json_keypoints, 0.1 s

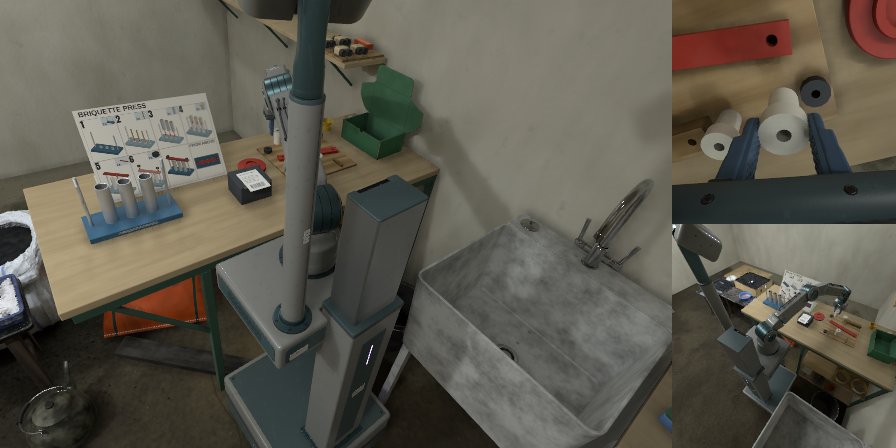R 707 -316 109, 13 -3 -99, 26 97 0, 38. Base. Camera -500 478 866, 54 -54 -65, -63 -77 11
{"arm": {"points": [692.2, -312.1, 228.1, 699.7, -344.4, 109.1, 714.9, -288.0, 109.1]}, "base": [0.0, 0.0, 0.000]}

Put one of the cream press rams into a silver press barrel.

{"arm": {"points": [683.2, -264.4, 253.8, 692.8, -291.4, 134.8, 702.1, -243.8, 134.6]}}
